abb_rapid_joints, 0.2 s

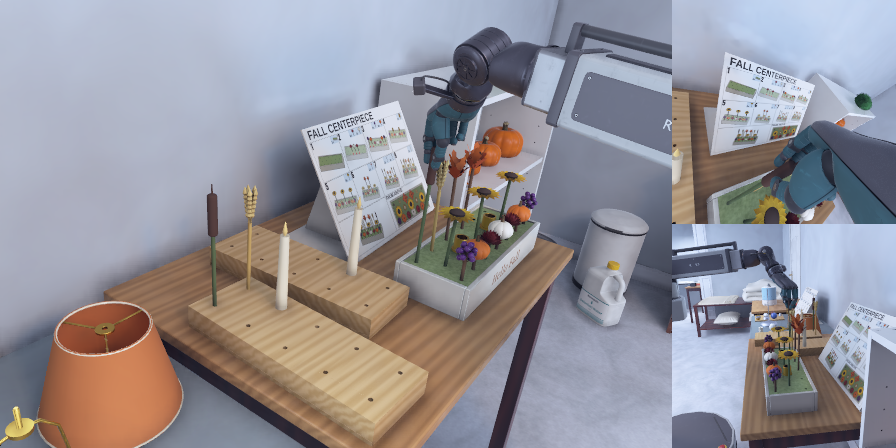R joints 37 95 26 -24 -66 42, 493 -410 270, 0 0 -100, 26 -97 0, 11, tips 16 35 122, 24 63 122, 6 61 123, -9 30 74, -18 31 66. Torso joints 689. Base. Camera 509 574 579, 14 -89 -42, -98 -19 9
MoveAbsJ [37.3,94.6,25.8,-24.0,-65.7,42.2], vmax, fine, tool0;
g_MoveTo 11.1;
Set_thumb [15.6,35.5,121.5];
Set_index [24.0,62.6,122.2];
Set_middle [6.4,60.6,123.3];
Set_ring [-8.6,29.9,73.7];
Set_little [-17.7,31.3,65.8];
Set_torso [689.2];
Set_base [0.0,0.0,0.0];

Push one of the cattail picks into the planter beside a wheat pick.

MoveAbsJ [36.6,94.1,21.6,-24.4,-65.5,43.1], vmax, fine, tool0;
g_MoveTo 0.0;
Set_thumb [15.3,38.4,120.6];
Set_index [24.0,62.7,122.2];
Set_middle [6.4,58.5,122.3];
Set_ring [-8.8,30.0,73.2];
Set_little [-17.0,31.1,66.7];
Set_base [-0.2,0.1,0.0];
